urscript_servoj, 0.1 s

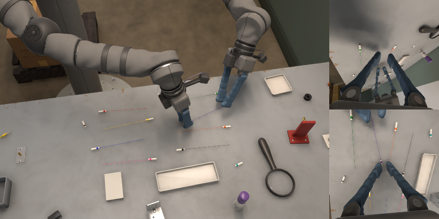R joints 69 -5 -66 40 81 -87 -11, 707 57 34, 22 16 -96, 96 -23 18, 14. L joints 65 30 -66 51 -102 72 -126, 735 195 50, 26 -55 -79, 85 -26 46, 22. Camera 1058 -309 926, -41 32 -85, 62 78 0
servoj([1.2012, -0.0881, -1.1603, 0.6987, 1.4173, -1.5166, -0.1956]) # right
rq_move(226) # right
servoj([1.1409, 0.5306, -1.1527, 0.8899, -1.7843, 1.2577, -2.1969]) # left
rq_move(210) # left

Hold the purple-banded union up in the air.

servoj([1.1940, -0.0883, -1.1639, 0.6967, 1.4061, -1.5008, -0.2000]) # right
servoj([1.1346, 0.5253, -1.1516, 0.8822, -1.7836, 1.2484, -2.2002]) # left
